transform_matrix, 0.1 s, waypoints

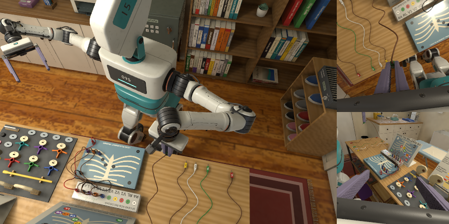R 309 -432 353, 42 79 -44, 88 -47 0, 128. L 347 321 346, -3 0 -100, -4 -100 0, 11. Base. Camera 639 459 1145, -48 -24 -84, -47 88 2
right matrix: 0.207 0.883 0.420 0.309 0.387 -0.469 0.794 -0.432 0.898 -0.002 -0.439 0.353; gripper: 0.128
left matrix: 0.999 -0.043 -0.030 0.347 -0.043 -0.999 -0.003 0.321 -0.030 0.004 -1.000 0.346; gripper: 0.011
base: 0.000 0.000 0.000

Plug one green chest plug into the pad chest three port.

right matrix: 0.208 0.883 0.420 0.309 0.388 -0.469 0.794 -0.431 0.898 -0.002 -0.440 0.353
left matrix: 0.995 -0.082 0.055 0.354 -0.082 -0.997 -0.008 0.326 0.055 0.004 -0.998 0.374; gripper: 0.000
